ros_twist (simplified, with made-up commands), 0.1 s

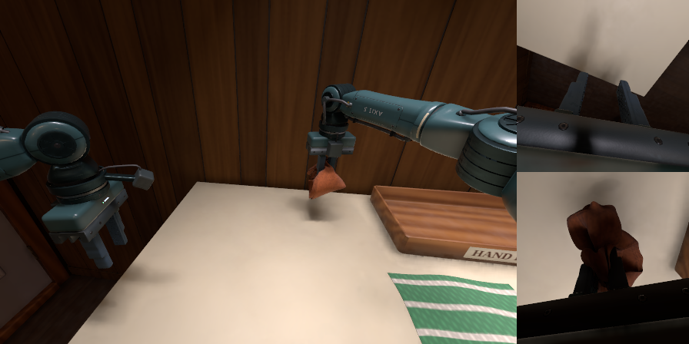R 624 -224 927, 5 0 -100, -2 -100 0, 13. L 402 239 913, -1 0 -100, -100 1 1, 40. Base. Camera 120 -6 1211, 88 -6 -47, -7 -100 0

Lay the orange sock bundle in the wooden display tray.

right_twist: {linear: {x: 0.000, y: 0.000, z: 0.000}, angular: {x: 0.00, y: 0.00, z: 0.00}}
right_gripper: {position: 0.011}
left_twist: {linear: {x: 0.000, y: 0.000, z: 0.000}, angular: {x: 0.00, y: 0.00, z: 0.00}}
left_gripper: {position: 0.040}
cmd_vel: {linear: {x: -0.012, y: -0.122}, angular: {z: -0.05}}
